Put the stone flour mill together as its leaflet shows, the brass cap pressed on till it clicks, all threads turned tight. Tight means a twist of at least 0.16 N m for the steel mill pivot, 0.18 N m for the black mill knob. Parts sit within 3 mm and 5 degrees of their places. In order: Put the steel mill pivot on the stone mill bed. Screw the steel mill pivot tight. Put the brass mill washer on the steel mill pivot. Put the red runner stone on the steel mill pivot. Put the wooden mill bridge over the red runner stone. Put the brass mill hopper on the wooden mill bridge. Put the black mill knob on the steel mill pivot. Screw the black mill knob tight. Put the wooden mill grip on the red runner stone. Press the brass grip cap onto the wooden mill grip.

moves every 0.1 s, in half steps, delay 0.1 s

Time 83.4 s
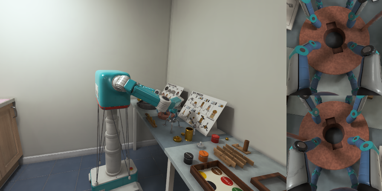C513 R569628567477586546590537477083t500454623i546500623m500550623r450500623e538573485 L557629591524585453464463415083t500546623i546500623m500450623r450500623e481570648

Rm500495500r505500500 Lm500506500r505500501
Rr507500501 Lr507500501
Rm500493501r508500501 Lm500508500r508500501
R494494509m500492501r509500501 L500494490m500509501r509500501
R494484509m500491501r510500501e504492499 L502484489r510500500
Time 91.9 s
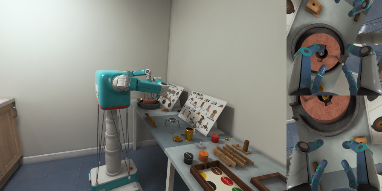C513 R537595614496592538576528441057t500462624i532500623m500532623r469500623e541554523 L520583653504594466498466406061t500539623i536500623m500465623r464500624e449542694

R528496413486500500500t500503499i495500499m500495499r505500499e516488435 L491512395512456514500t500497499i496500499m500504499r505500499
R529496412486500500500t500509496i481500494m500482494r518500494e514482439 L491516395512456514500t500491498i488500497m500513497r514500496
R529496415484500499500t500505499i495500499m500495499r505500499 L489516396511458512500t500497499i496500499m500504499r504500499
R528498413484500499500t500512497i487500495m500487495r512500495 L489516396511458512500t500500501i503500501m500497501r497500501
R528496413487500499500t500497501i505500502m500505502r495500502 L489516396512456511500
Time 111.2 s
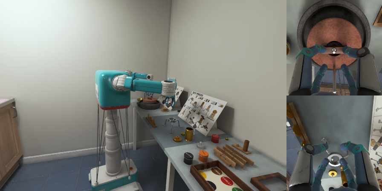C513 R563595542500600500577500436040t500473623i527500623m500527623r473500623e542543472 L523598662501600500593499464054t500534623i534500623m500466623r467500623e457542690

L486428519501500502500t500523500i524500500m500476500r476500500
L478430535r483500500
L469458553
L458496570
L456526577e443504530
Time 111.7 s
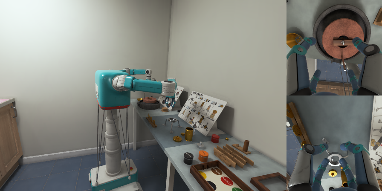C513 R563595542500600500577500436040t500473623i527500623m500527623r473500623e542543472 L518584672500600501593500464105t500559623i559500624m500441623r441500623e451534693

L457544576e445508526
L458556573
L458560573
L459562572
L459562572
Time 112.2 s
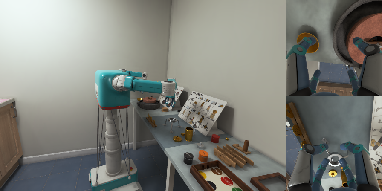C513 R562595542500600500577500436040t500473623i527500623m500527623r473500623e542543472 L506598692500600500593500464106t500560623i560500623m500441623r441500623e436537700

L459562572
L460560569
L462556565
L466550560
L473538545
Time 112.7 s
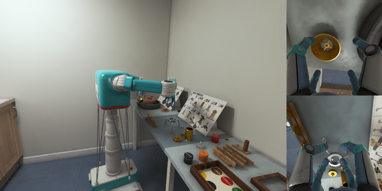C513 R562595542500600500577500436040t500473623i527500623m500527623r473500623e542543472 L496615711500600500593500464106t500560623i560500623m500441623r441500623e427543702

L482524530
L490510514
hold
hold
hold
L501514494
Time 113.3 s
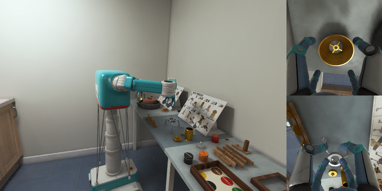C513 R563595542500600500577500436040t500473623i527500623m500527623r473500623e542543472 L493620716500600501593500464106t500560623i560500623m500441623r441500623e425546702

L503532491
L502542492
L501542497
L499536498
L498526497t500493500i497500500m500504500r504500500
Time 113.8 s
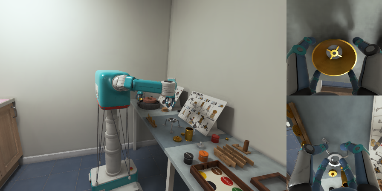C513 R563595542500600500577500436040t500473623i527500623m500527623r473500623e542543472 L493630715500600500593500464106t500560623i560500623m500441623r441500623e427550702

L498510501t500485500i489500500m500512500r512500500
L498502501t500487500i489500500m500512500r512500500
L499500498500502500500t500493500i489500500m500512500r512500500
L499498498t500506500i489500500m500512500r512500500
L497496499500502500500t500511500i490500500m500505500r505500500
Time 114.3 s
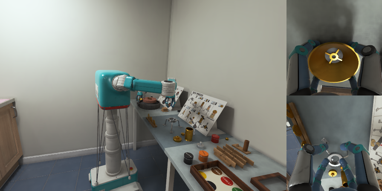C513 R563595542500600500577500436040t500473623i527500623m500527623r473500623e542543472 L493633715500600500593500463079t500546623i548500623m500454623r454500623e428553701

Li495500500m500505500r505500500
L499496498499502498500t500500499i499500500m500501500r501500500
Lt500492500i495500499m500507499r507500499
Lt500488500i489500498m500512498r512500498
Lt500487500i485500497m500515497r516500497
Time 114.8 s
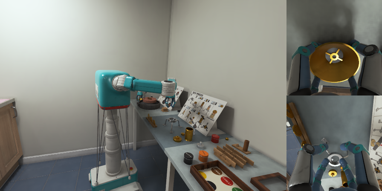C513 R562595542500600500577500436040t500473623i527500623m500527623r473500623e542543472 L493633715500600500592500462076t500551623i541500623m500461623r461500623e427553701

L499494498i486500497
L503470493
L507444485502498499500m500513497
L518428466502496499500i488500498
L527422447500494500500
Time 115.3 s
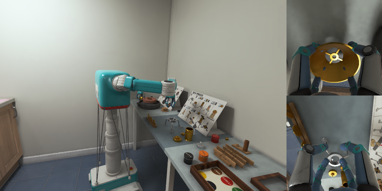C513 R563595542500600500577500436040t500473623i527500623m500527623r473500623e542543472 L494626713501600501593500463071t500547623i538500622m500463622r463500622e427550702

L535424435500492500500
L537430431500490500500
L538432428498490501500
L539432427498490501500
L539432427500490500500e544476487
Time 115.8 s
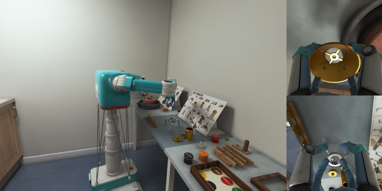C513 R562595542500600500577500436040t500473623i527500623m500527623r473500623e542543472 L505607695501600500596500470071t500547623i538500622m500463622r463500622e432543701

L539434427500492500500e549472483
L538434425500492500500
L539438422498490501500
L542450423500488500500i488499498r514499497
L540468424500488500500i488499498r514499497
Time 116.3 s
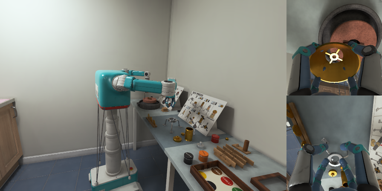C513 R563595542500600500577500436040t500473623i527500623m500527623r473500623e542543472 L516590675500600500598500479071t500547623i538500622m500463622r463500622e446536696

L533498436500490500500i488499499r513499498
L523526452500492500500i488499499r513499498
L512538475i488498499r513498498
L503534491i488498498m500512498r513498498
L499520498i487498498r513498498
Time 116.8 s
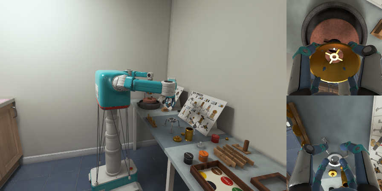C513 R563595542500600500577500436040t500473623i527500623m500527623r473500623e542543472 L524594662500600501599500486071t500547623i538500623m500463622r463500622e457538690

Li487498498r513498498
Li488498498r514498498
Li488498498r514498498
L497498499i488498498r513498498
L498510501i488498498r513498498
L499524503i488498498r513498498
L501526502i488498498r513498498
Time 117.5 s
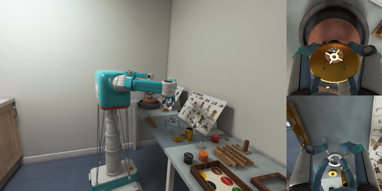C513 R563595542500600500577500436040t500473623i527500623m500527623r473500623e542543472 L524597662500600501599500486071t500547623i538500622m500463622r463500623e457540689

L500518500i488497498r513497497
L497510499i488497498r513497497
L496504498i488497498m499513498r513497498
L496500498i488497498m499513498r513497498
L496500498i488497498m499513498r513497498
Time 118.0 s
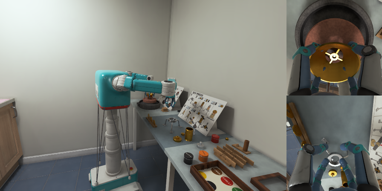C513 R563595542500600500577500436040t500473623i527500623m500527623r473500623e542543472 L524603663500600501599500486071t500547623i538500622m500463622r463500622e457543689

L496502498t500493499i488497498r513497497
L499504498i488497498r513497497
L499502498i488497498r513497497
Li488497498r513497498
Li488497498m499512498r513497498
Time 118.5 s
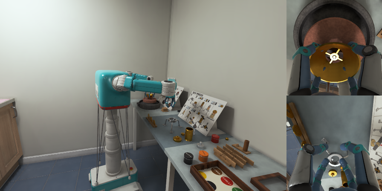C513 R563595542500600500577500436040t500473623i527500623m500527623r473500623e542543472 L523604662500600501599500486070t500547622i538500622m500463622r463500622e457544689

Lt500494500i488497498m499512498r513497498
L500498500i488497498r513497497
L500504500i488497498r513497497
L497512499t500495500i491497499m499510498r510497498
L497508499t500498500i497499500m500503500r503499500
Lt500501500i501500500m500499500r499500500
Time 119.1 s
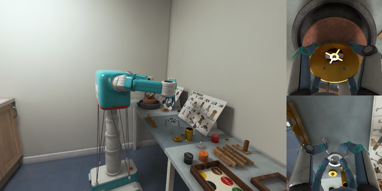C513 R563595542500600500577500436040t500473623i527500623m500527623r473500623e542543472 L523606663500600501599500486071t500547622i538500622m500463622r462500622e457545689

Lt500502500i502500500m500498500r498500500
Lt500503500i503500500m500497500r497500500
Lt500504500i503500500m500497500r496500500
Lt500512500i516500500m500482500r483500500
Lt500514500i518500500m500480500r481500500
Lt500508500m500485500r485500500
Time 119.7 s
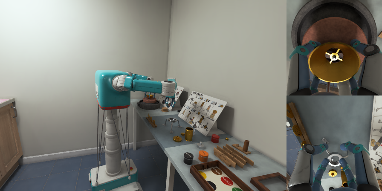C513 R563595542500600500577500436040t500473623i527500623m500527623r473500623e542543472 L524606663500600501599500486093t500557623i549500623m500451623r451500623e457545689

Lt500500501i507500500r493500500
hold
hold
L499494498t500499500
L497480499
L497464499
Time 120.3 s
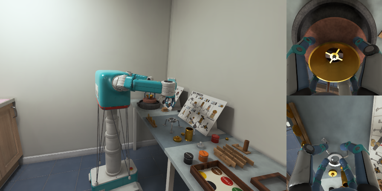C513 R563595542500600500577500436040t500473623i527500623m500527623r473500623e542543472 L524606662500600501599500486106t500560624i560500623m500441623r440500623e457545689

L499452498
L499450498
L497460499
L497470499
L497484499
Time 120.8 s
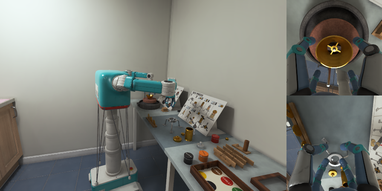C513 R563595542500600500577500436040t500473623i527500623m500527623r473500623e542543472 L523595662500600501599500486106t500560623i560500623m500441623r440500623e457540690

hold
hold
R509494484500486500500 L495466496
R522492468500470500500 L486438490
R533490453500458500500 L463432474
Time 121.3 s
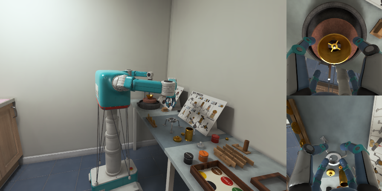C513 R564594540500600500581500442040t500473623i527500623m500527623r473500623e542543471 L523589662500600501599500486106t500560623i560500623m500441623r440500623e457538690

R539490444500450500500 L438446460
R545486438500444500500 L420470451
R546486437500442500500 L411500445
R546488437500440500500 L409520441
R544488441500442500500 L411530442
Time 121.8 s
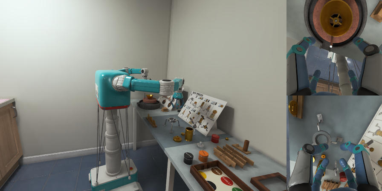C513 R576592525500600500599500487040t500473623i527500623m500527623r473500623e538540463 L504582650501600501599500486106t500560623i560500623m500441623r440500623e449532694

R540488446500448500500 L417536446
R533490453500456500500 L425540452e488512508
R523492467500468500500 L447536466
R516494477500480500500 L470530482
R508496487498490501500 L487516492
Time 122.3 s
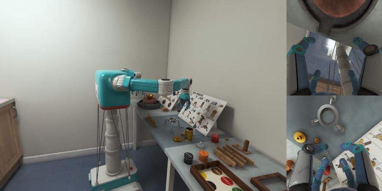C513 R586590513500600500596500526040t500473623i527500623m500527623r473500623e536538459 L486592638500600501599500486106t500560623i560500623m500441623r440500623e445535696

L493504497
hold
hold
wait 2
R498496501 L500498500
L501498502
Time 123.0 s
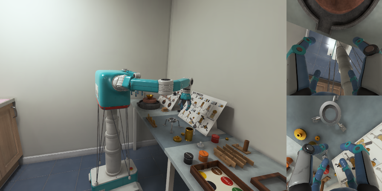C513 R586590511499600500596501529040t500473623i527500623m500527623r473500623e536538459 L485594637500600501599500486106t500560623i560500623m500441623r440500623e445537696

hold
R498498501
hold
hold
B498500503
B492500513
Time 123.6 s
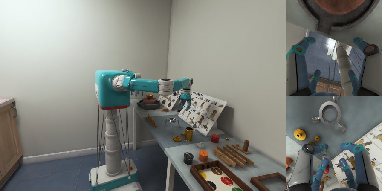C513 R586590512499600500596501529040t500473623i527500623m500527623r473500623e536538459 L485594637500600501599500486106t500560623i560500623m500441623r440500623e445537696

B483500528
R494494499501498497500 L492496498 B474500545
L491496497499498498500 B466500561
R498496501 B460500575
L498498501 B456500585
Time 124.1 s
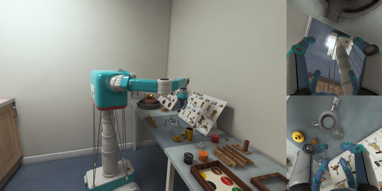C513 R580590519500600500593500538040t500473623i527500623m500527623r473500623e535538462 L469594636500600500600500495106t500560623i560500623m500441623r440500623e424537691

R499498503 B454501593
B453502596
B455504595
B459505592
B465507583
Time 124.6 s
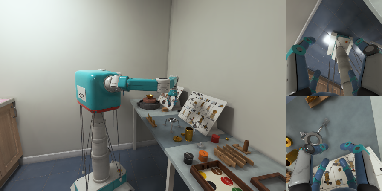C513 R565590542500600500581500559040t500473623i527500623m500527623r473500623e534539476 L428594628500600500598500519106t500560623i560500623m500441623r440500623e372537672

B473508574
B481509563
R502500499 B490510549
B499511535
R502498499 B507511527
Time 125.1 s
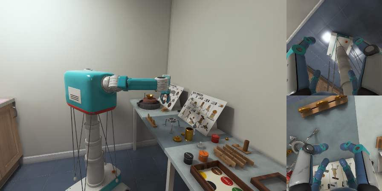C513 R553590559501600500570500571040t500473623i527500623m500527623r473500623e534539489 L404594621500600500594499535106t500560623i560500623m500441623r440500623e341537655

L504498502 B515512522
B523513521
B530513523
B535514533
B540515541
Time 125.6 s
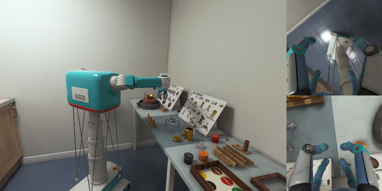C513 R552590590500600500558500581040t500473623i527500623m500527623r473500623e544538518 L396594629500600500587500550106t500560623i560500623m500441623r440500623e328537652

B545516547
L498500501 B548517552
R499498503 B550519556
B550520557
B550522555
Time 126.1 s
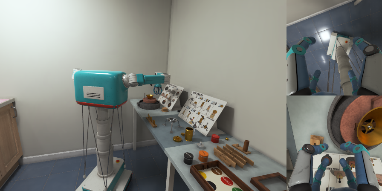C513 R544590650500600500535500593040t500473623i527500623m500527623r473500623e554539578 L383594647500600500571500570106t500560623i560500623m500441623r440500623e311537652

B548524551
R499498498 B545526547
B540527541
R499496496 B535529531
L499496496 B529531522
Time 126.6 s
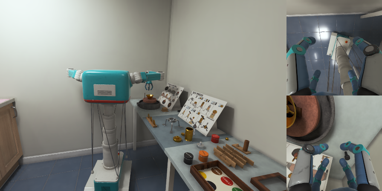C513 R520590708500600500509500600040t500473623i527500623m500527623r473500623e550539641 L366594663500600500550500587106t500560623i560500623m500441623r440500623e295537648

B522532512
L501496497 B514533502
R503494493 B506534490
hold
L502496496501502502500
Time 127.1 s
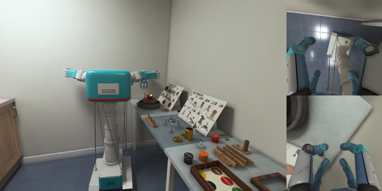C513 R506590731500600500498500600040t500473623i527500623m500527623r473500623e543538668 L357594669500600500540500592106t500560623i560500623m500441623r440500623e289537647

hold
hold
R497498499 L498498497
hold
hold
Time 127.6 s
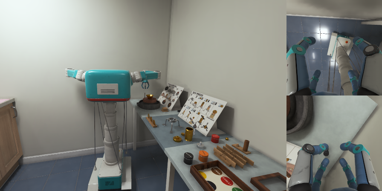C513 R511590727500600500502500600040t500473623i527500623m500527623r473500623e545538663 L360594671499600501544500590106t500560623i560500623m500441623r440500623e291537652

hold
R502500499500496500500 B500500500
R511510502500478500500
R526526509500456500500
R527534511500434500500 L497496492
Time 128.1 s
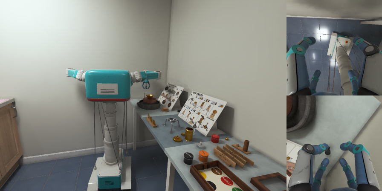C513 R513591728500600500496500600040t500473623i527500623m500527623r473500623e546539663 L361594673499600500545500589106t500560623i560500623m500441623r440500623e292537654

R532538512500418500500
R540546516500414500500 L499498498
R546550514500414500500 L502500503
R545546513501412502500
R543544509501414502500 L501496497
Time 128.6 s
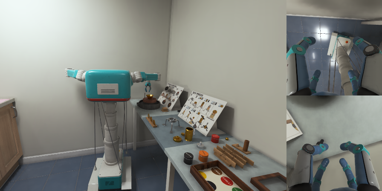C513 R522603732500600500430500572040t500473623i527500623m500527623r473500623e545545663 L360594671499600500544500590106t500560623i560500623m500441623r440500623e291537651

R540542509500420500500 L502496499
R537540511500426500500e491512508
R526528509500444500500
R518516505502462499500
R510506500502482499500
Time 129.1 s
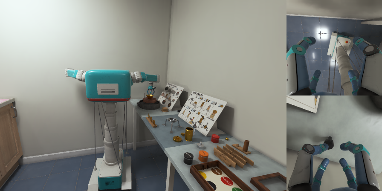C513 R532615736499600500401499510040t500473623i527500623m500527623r473500623e543549664 L360594671499600500544500590106t500560623i560500623m500441623r440500623e291537651

hold
hold
R499496498500500500500
R501498497
R506504498500494500500
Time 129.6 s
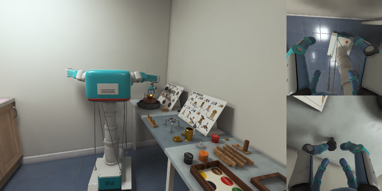C513 R533616736500600500400500502040t500473623i527500623m500527623r473500623e543550665 L360594671499600501544500590106t500560623i560500623m500441623r440500623e291537651

R510512500500488500500
R510518500500486500500
R510520500500486500500
R507520500500490500500
R502520499t500504500i495500500m500496500r505500500
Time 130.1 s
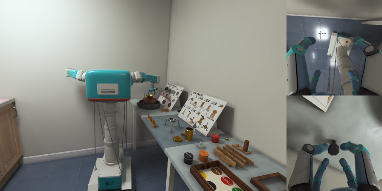C513 R535620736500600500400500492040t500473623i527500623m500527623r473500623e542552665 L360594671499600501544500590106t500560623i560500623m500441623r440500623e291537651

R502512499t500511500i488500500m500488500r511500500
Rt500504499i493500498m500493498r507500498
R499498498t500502500i497500500m500497500r503500500
R499498498t500502499i497500499m500497499r503500499
Rt500509497i488500495m500488495r512500495
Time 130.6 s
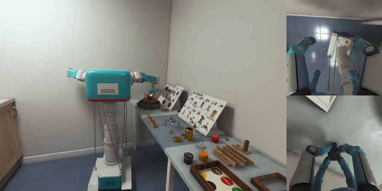C513 R535623736500600500400500490027t500479623i520500623m500520623r480500623e542553665 L360594671499600501544500590106t500560623i560500623m500441623r440500623e291537651

Rt500514494i479500490m500480490r520500490
Rt500516492i477500487m500477487r523500487
Rm500478488r522500488
Ri478500488
R501496497
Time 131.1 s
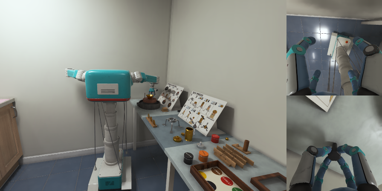C513 R535623736500600500400500490022t500482622i518500623m500518622r482500622e542554665 L360594671499600501544500590106t500560623i560500623m500441623r440500623e291537651

hold
hold
hold
R502474496500496500500
R504448492500488500500
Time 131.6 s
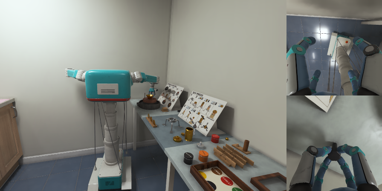C513 R535623736500600500400500490022t500482622i518500623m500518622r482500622e542553665 L360594671499600501544500590106t500560623i560500623m500441623r440500623e291537651

R509426482500470500500
R512416472500450500500
R517412464501436502500
R519416458498428501500
R521416456498424501500
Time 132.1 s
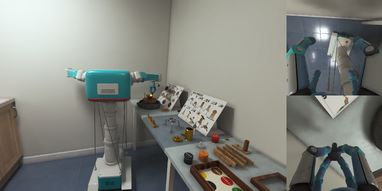C513 R538604731500600501410500457022t500482622i518500623m500518622r482500622e549544659 L360594671499600500544500590106t500560623i560500623m500441623r440500623e291537651

R520418459498424501500
R519422460498428501500
R517432464500436500500e516462467
R513448474500452500500e510468476
R509466482498468501500
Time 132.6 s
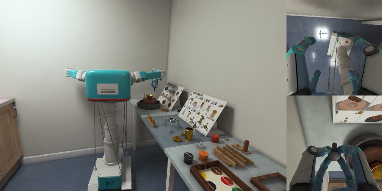C513 R544584720500600500457500410022t500482622i518500623m500518622r482500622e555533648 L360594671499600500544500590106t500560623i560500623m500441623r440500623e291537651

R503482491498484501500
hold
hold
hold
R502498499 B498501501
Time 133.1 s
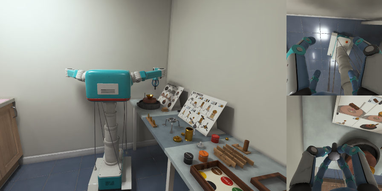C513 R545580718500600499471499404022t500482622i518500623m500518622r482500622e556530646 L360594671499600500544500590106t500560623i560500623m500441623r440500623e291537651

B490501505
B480500512
B470499523
R498494494 B461499531
R497496499 B453499536
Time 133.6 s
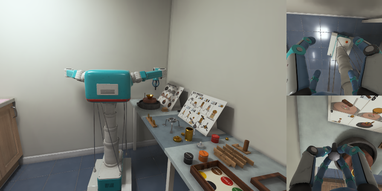C513 R545580711500600499471499404022t500482622i518500623m500518622r482500622e557530639 L360594662499600500544500590106t500560623i560500623m500441623r440500623e292537642

B445498543
B439498546
R499496496 B435499547
B432499549
B432499552
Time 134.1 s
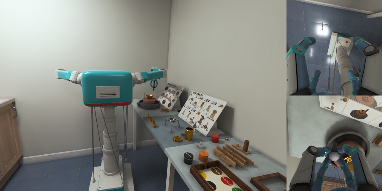C513 R538580693500600499481499402022t500482622i518500623m500518622r482500622e556530623 L359594626499600500535500594106t500560623i560500623m500441623r440500623e292537600

L499498498 B434499552
B437499551
B442500548
B448500545
B456500543
